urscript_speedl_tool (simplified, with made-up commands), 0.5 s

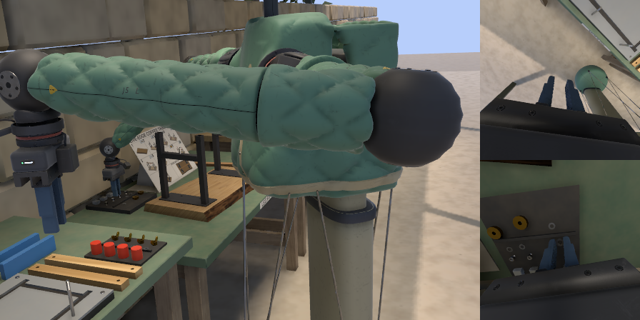R -591 695 2061, 2 100 0, -27 0 -96, 15. L -294 268 682, 0 100 0, -3 0 100, 22. Base. Camera 1491, -2 27 96, 100 6 0

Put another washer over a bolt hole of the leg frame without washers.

right: speedl(in_tool([0.086, -0.096, -0.050, -0.02, 0.06, 0.72]), a=5)
right: rq_move(224)
left: speedl(in_tool([0.001, 0.000, 0.000, 0.00, 0.00, 0.00]), a=5)
left: rq_move(203)
set_base([0.000, 0.000, 0.000])
